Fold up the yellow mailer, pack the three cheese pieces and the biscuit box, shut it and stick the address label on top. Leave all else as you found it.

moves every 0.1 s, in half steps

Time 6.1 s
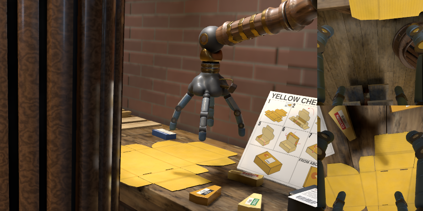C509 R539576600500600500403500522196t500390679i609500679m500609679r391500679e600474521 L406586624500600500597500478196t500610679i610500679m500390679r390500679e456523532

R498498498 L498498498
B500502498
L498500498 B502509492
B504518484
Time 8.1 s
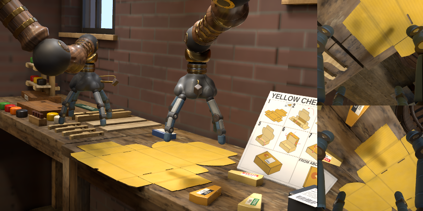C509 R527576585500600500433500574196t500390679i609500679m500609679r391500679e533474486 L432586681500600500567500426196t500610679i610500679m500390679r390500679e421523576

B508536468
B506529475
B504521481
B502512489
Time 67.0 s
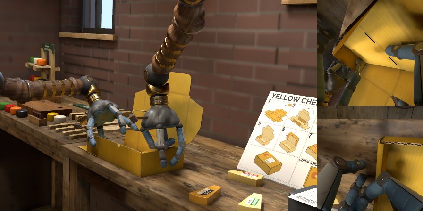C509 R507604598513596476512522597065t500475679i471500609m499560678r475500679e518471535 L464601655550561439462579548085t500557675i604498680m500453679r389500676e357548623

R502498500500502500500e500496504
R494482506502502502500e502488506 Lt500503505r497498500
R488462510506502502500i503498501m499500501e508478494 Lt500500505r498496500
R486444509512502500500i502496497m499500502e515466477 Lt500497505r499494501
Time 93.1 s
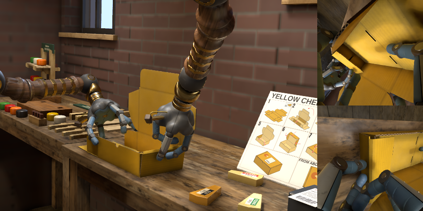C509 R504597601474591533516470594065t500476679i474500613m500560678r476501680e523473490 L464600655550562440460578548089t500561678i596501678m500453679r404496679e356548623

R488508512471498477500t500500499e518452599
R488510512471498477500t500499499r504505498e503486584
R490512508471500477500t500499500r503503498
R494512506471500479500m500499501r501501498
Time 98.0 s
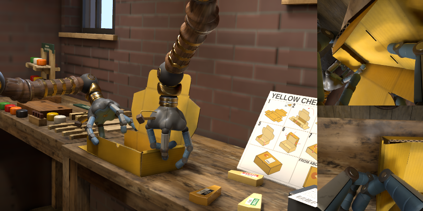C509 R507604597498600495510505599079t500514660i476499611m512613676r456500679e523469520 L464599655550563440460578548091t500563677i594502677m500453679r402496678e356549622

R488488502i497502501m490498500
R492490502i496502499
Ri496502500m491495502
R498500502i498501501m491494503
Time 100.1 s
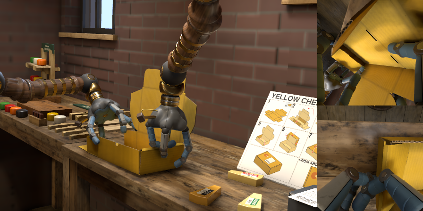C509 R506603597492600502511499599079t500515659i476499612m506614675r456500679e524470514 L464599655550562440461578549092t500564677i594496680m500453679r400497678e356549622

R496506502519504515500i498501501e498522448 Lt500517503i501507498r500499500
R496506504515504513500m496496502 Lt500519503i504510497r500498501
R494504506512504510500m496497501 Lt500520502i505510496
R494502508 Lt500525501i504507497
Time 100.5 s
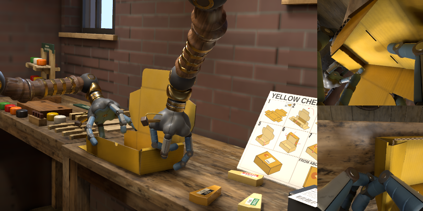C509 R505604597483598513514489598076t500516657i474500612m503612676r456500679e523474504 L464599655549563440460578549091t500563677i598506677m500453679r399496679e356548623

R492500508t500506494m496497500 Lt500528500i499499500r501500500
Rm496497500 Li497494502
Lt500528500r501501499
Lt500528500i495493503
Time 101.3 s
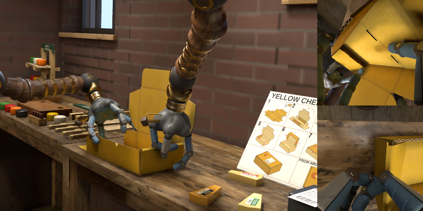C509 R505604598483598514514489598076t500516657i474500612m502611675r456500679e523475503 L464599655549563440461578549093t500565677i595495680m500453679r400497677e356548623

hold
hold
Lt500516503i505510497r499500501
Lt500518503i506510497r501500502
Lt500520502i505510496r503500502
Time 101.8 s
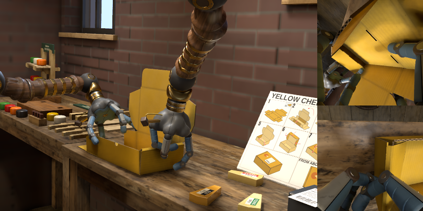C509 R505604598483598514514489598076t500516657i474500612m502611675r456500679e523475503 L464599655549563440460578549091t500563677i598501678m500453679r399497678e356548623

Lt500525501i504507497r499500501
Lt500528500i500499500r495500499
Li498496502r493500499
Lt500528500i497494502r491500497
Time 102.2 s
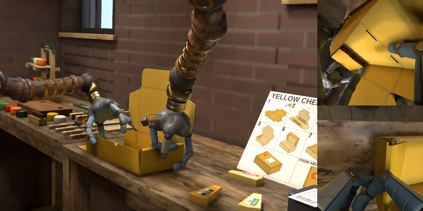C509 R505604598483598514514489598076t500516657i474500612m502611675r456500679e523475503 L464599655549563440460578549092t500564677i600504677m500453679r396497678e356548623

Lt500528500r491499497
Lt500528500i499498501
Lt500528500i499499501r501500500
Lr505500502
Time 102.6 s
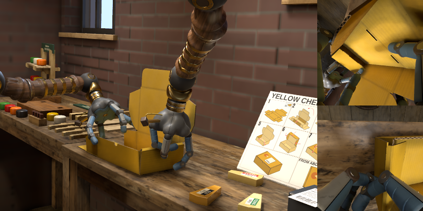C509 R505604598483598514514489598076t500516657i474500612m502611675r456500679e523475503 L464599655549563440460578549093t500565677i598500678m500453679r388497675e356548623

Lt500528500r506500502
Li498500500r507500502
R496500502500500502500 Lt500529500r508500503
R500500498502500502500 Li497499501r509500503
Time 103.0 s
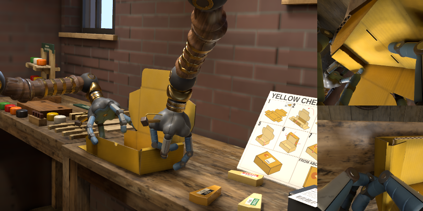C509 R505604598483597514514488598075t500517657i474500612m501611675r456500679e523475502 L464599655549563440460578549093t500565677i598500679m500453679r396497678e356548623

R504500494504500504500 Li496499501
R506500492506502504500t500506493m496496501 Lr502500501
R506500494t500507491m495496501 Li496499501r496500499
R502500496t500507491m495497500 Li496500501r492500497
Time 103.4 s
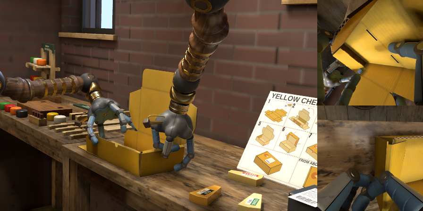C509 R506604597480596518514485598071t500519654i473501611m499610675r456500679e522477498 L464599655549563440460578549093t500565677i597499679m500453679r399497679e356548623

Rm494497500
Rm494497500 Lt500516503i501501500r496500498
Rm494496500 Lt500519503i501502500r501500500
Rm494496500 Lt500521502i501502499
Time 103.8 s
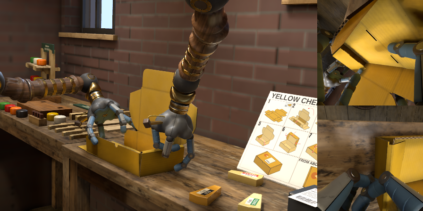C509 R506604597480596518514485598070t500520653i473501610m496609674r456500679e522477498 L464599655549563440460578549091t500563678i598500679m500453679r393497677e356549623

Rm493496500 Lt500527501i500502499
R500500498 Lt500528500i499500499
Rm493496500 Lt500528500i499499500
Lt500528500
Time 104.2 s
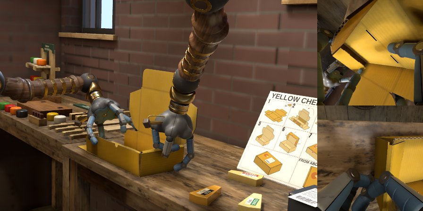C509 R506604597480596518514485598069t500520653i473501610m493608674r456500679e522477498 L464599655549563440460578549092t500564678i598501678m500453679r395497677e356548623

Rm493496500 Lt500528500i499497501
Rm493496500 Lt500528500i498497502
Li497497503
Rm493496500
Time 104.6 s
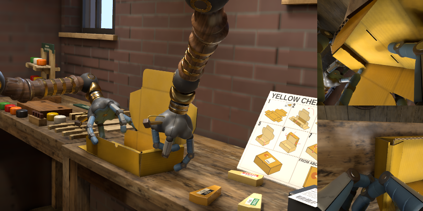C509 R506604596480596518513485598069t500520653i473501610m490608673r456500679e522477498 L464599655549563440461578549092t500564677i598498679m500453679r395497677e356548623

Rm493495500 Lt500528500i496500501
R502502498500502502500m493495499 Li496502500
R500504494508504508500m493495499 Li500504498
R496506492512504512500m493496500 Li503506497
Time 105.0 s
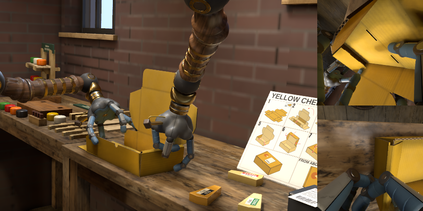C509 R506604597479596519513484598068t500520653i473501610m487607672r456500679e522478495 L464599655549563440461578549092t500564677i597498680m500453679r395497677e356548623

R492506490512504510500m493496500 Li504506497
R490506492508504508500m494495500
R488506500m494494500e496508496 Lt500528500i499498500
R490504504m495494500 Li497496501
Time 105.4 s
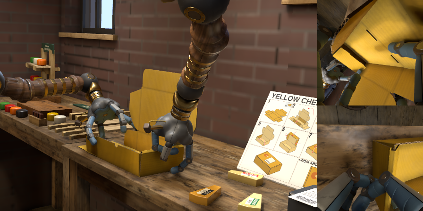C509 R504605596473592527516476596070t500520653i473501610m481610670r456500679e520482490 L464599655549563440460578549093t500565677i600504677m500453679r395497677e356548623

R490502506m495495500 Lt500528500i497496502
R490500508m495496499
Li498498502r501499501
R494500504 Li496497502r502499502
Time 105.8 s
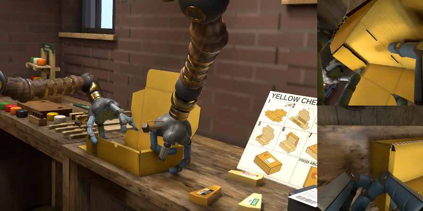C509 R503605597473593527517477596066t500520653i473501610m477606669r456500679e520482491 L464599655549563440460578549093t500565677i599501678m500453679r394498677e357548623

Li494496502r503498502
Rm499498500 Li493497502r505498502
Li492498501r506497501
hold
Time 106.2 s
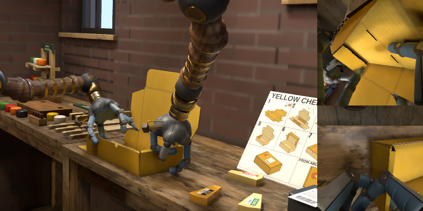C509 R503606597473592527517477596066t500520653i473501610m477605669r456500679e520482491 L464599655549563440460578549093t500565677i597499680m500453679r394497678e357548623

hold
hold
hold
Rm509487505
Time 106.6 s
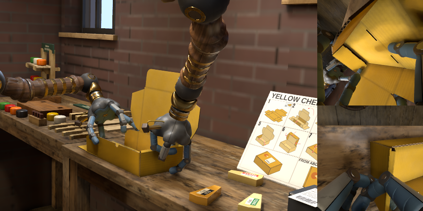C509 R503606597473592527517477596066t500520653i473501610m477605669r456500679e520482491 L464599655549563440460578549092t500564677i595499679m500453679r395497678e357548623

Rm509486505
Rm507488504
Rm500498501
Rm496504499
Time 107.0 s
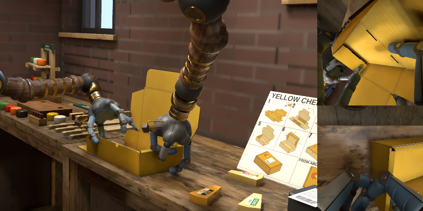C509 R503605597473592527517477596056t500520653i473501610m485596673r456500679e520482491 L464599655549563440460578549092t500564677i595499679m500453679r395497678e357548623

Rt501505494m496505498
Rt501505494m498503499
hold
hold
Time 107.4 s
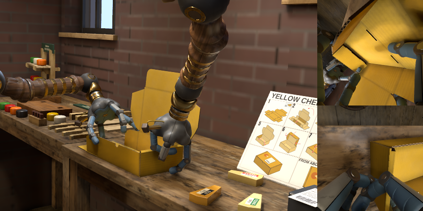C509 R503606597473592527517477596061t500520653i473501610m483600672r456500679e520482491 L464599655549563440460578549092t500564677i595499679m500453679r395497678e357548623

hold
hold
R494498504494498496500
R496498506490498492500
R496498508484498489500
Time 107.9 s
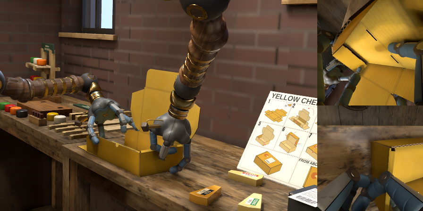C509 R503605597475594524516480597061t500520653i473501610m483600672r456500679e521480494 L464599655549563440460578549092t500564677i595499679m500453679r395497678e357548623

R498496510479498485500
R500496512475498481500
R502498512473498479500m502496502e508464596
R503500514473498481500m504494502
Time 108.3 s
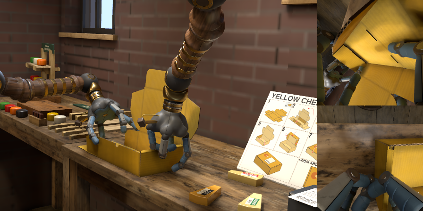C509 R504605597486598510514492599061t500519653i473501610m483600672r456500679e523473508 L464599655549563440460578549092t500564677i595499679m500453679r395497678e357548623

R503502514475498483500m505493502
R500502512482498487500
R500502510488498488500i502499505m504493502
R498504508492500492500i503498508m505492502
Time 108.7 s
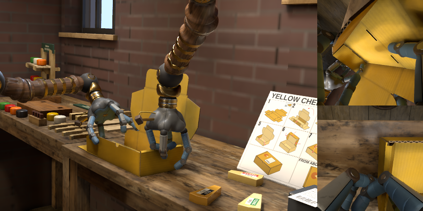C509 R506605598498600494512506599056t500519654i473501610m489594674r456500679e522470521 L464599655549563440460578549093t500565677i595499679m500453679r396497678e357548623

R498504506
hold
hold
Ri502500505m507488502
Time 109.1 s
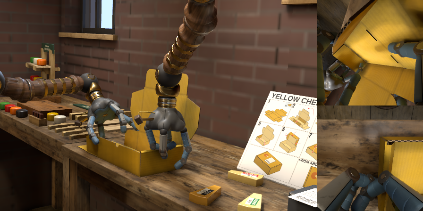C509 R506605598499600493512507599051t500519654i473500611m493589676r456500679e522470522 L464599655549563440460578549092t500564677i595499679m500453679r396497678e357548623

Ri503500507
Ri503500510m505491502
Ri504499511m499500500
Ri504499512m496504500
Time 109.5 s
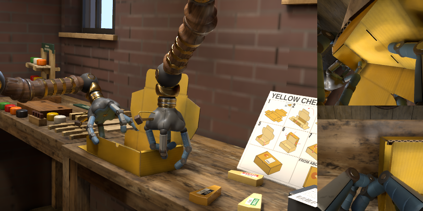C509 R506605598499600493512507599042t500519654i473500611m499580678r456500679e522470522 L464599655549563440460578549092t500564677i595499679m500453679r396497678e357548623

Rt501506493i504498511m496505499
Rt501506493
hold
hold
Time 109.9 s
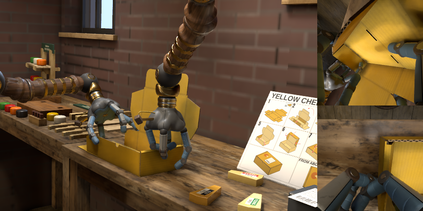C509 R506605598499600493512507599047t500518654i473500612m496585677r456500679e522470522 L464599655549563440460578549092t500564677i595499679m500453679r396497678e356548623

hold
R498504506496500496500
R500506506492500494500
R500504504490500492500
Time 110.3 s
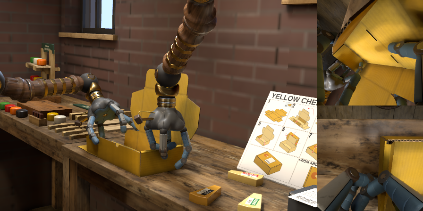C509 R506605598500600491512509599048t500518655i473500612m496585677r456500679e522470524 L464599655549563440460578549093t500565677i595499679m500453679r396497678e357548623

R500504502490500490500i502501501m501497500
R502504502490500490500i503501502m502496501
R502502502488500490500i505501503m503494501
R502502502488500490500i505501506m503494501
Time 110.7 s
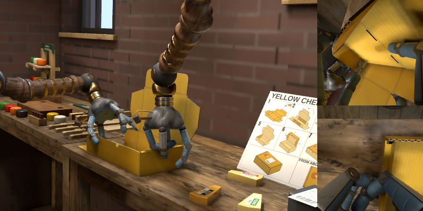C509 R507604598505599485512514598045t500519654i474500610m498583677r456500679e521469529 L464599655549563440460578549092t500564677i595499680m500453679r396497678e357548623

R500504500490500492500i504500509e489514522
Ri504500512m502495501e492522504
Re494522498
hold
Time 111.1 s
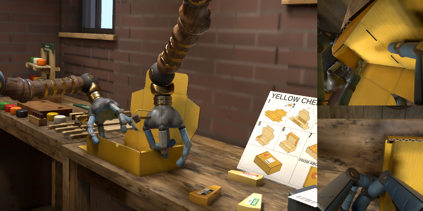C509 R507604597508598481512518598041t500519653i474501610m500579678r456500679e520471530 L464599655549563440460578549092t500564677i595498680m500453679r396496678e356548623

Ri500499504
Ri500499503
Rm500499500
hold
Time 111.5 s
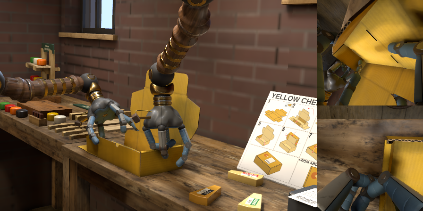C509 R507604597508598481512518598039t500519653i473501609m501578678r456500679e520472530 L464599655549563440460578549092t500564677i594498680m500453679r396496678e356548623

R502506498496500494500
R504504496492500492500
R504504496490500492500
R504504498492500492500i501499505
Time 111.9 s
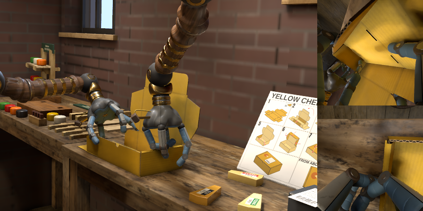C509 R507603597511597478512521597040t500519653i473500609m501578678r456500679e519471532 L464599655549563440460578549092t500564677i594498680m500453679r396496678e357548623

R504504496492500492500i502499508
R504504496490502492500
R504506496492502494500i503498510
R504506496494500494500
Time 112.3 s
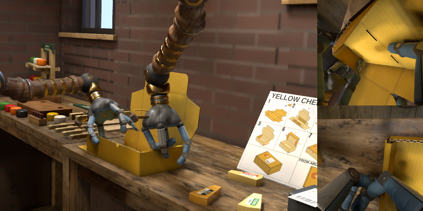C509 R508603597514595474513525596041t500519653i473500610m503580678r456500679e518471536 L464599655550563440460578549092t500564677i594498680m500453679r396496678e357548623

Ri502499505
Ri502499503
Ri502500503
hold
hold
Ri501499504
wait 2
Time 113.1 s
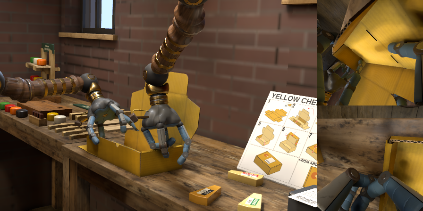C509 R508603597516595473512525596041t500519653i473501609m503580678r456500679e518471537 L464599655549563440460578549092t500564677i594498680m500453679r396496678e357548623

R504512494500502500500i501499505
R504516494502504502500i501499504
R504520494504504506500i502499507
R504522494508502506500i504498510
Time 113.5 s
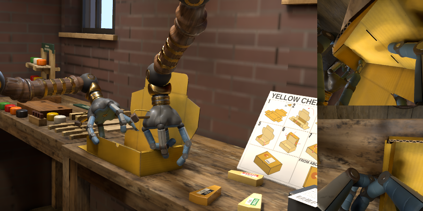C509 R507603597511597477512522597040t500519653i473500610m502579678r456500679e519472533 L464599655550563440461578549092t500564677i594498680m500453679r396496678e357548623

R504524494508502506500i504498511
R502524496508502506500i504497512m500498500
R502524496506502504500
R502524496504500502500i504497511
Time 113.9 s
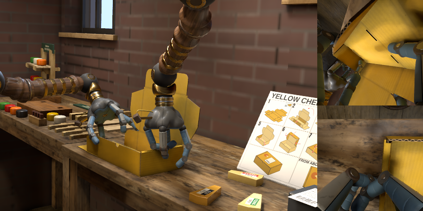C509 R507604597505598483512516598039t500519653i472500611m501577678r456500679e520473527 L464599655550563440461578549092t500564677i594498680m500453679r396496678e357548623

R504522496502500498500
R504522494
hold
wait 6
R504516494
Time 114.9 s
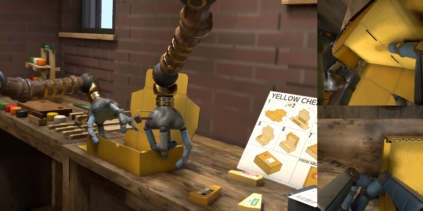C509 R507604598504599485512514598039t500518654i472500612m501577678r456500679e520474525 L464599655550563440461578549092t500564677i594498680m500453679r396496678e357548623

R504512492494500492500
R504508492492502490500
R504504492492502490500i503500503
R504502490490504490500i504500504e493494532
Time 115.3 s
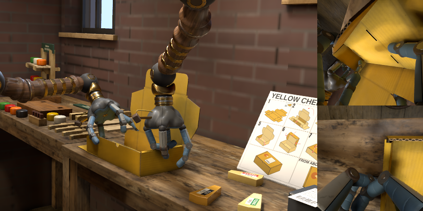C509 R507604597507598481514518597040t500519653i473500611m502578678r456500679e520473528 L464599655549563440460578549092t500564677i594498680m500453679r396496678e357548623

R504502490488508488500i505500505m500499500
R504502490488508488500i505499507
R504504490490510492500i504498510
R504504488490510492500i504497512
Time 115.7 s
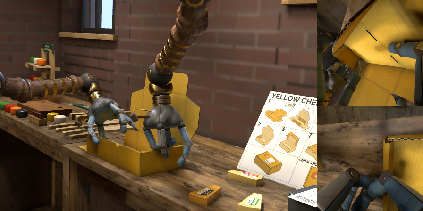C509 R508603596511596474521523595043t500520653i474501609m507581677r456500679e519472533 L464599655550563440460578549092t500564677i594498680m500453679r396496678e356548623

R504504488490510492500i504496512
R504506488490510494500
R504506488492510494500
hold
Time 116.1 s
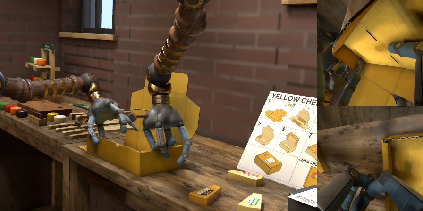C509 R508602595512595470526526593044t500519653i474500610m508582677r456500679e518472535 L464599655550563440460578549092t500564677i594498680m500453679r396496678e356548623

hold
hold
R505512486
R507516484494502496500
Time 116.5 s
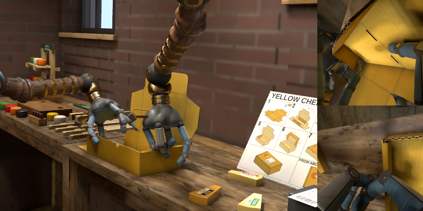C509 R508602595512595470526527593044t500519653i474500610m508582677r456500679e518472535 L464599655550563440461578549092t500564677i594498680m500453679r396496678e356548623

R507520482
R507524482i501500504
R509528482494502496500i501500507
R509532482492502494500i502499508
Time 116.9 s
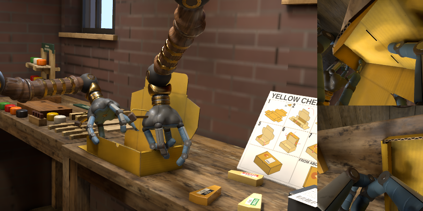C509 R507603595511594469526527593044t500519653i473500610m507583677r456500679e518473535 L464599655550562440461578549092t500564677i594498680m500453679r396496678e357548623

R511536482i503499511
R513538480i504498511
R513540478490502492500
R513540478
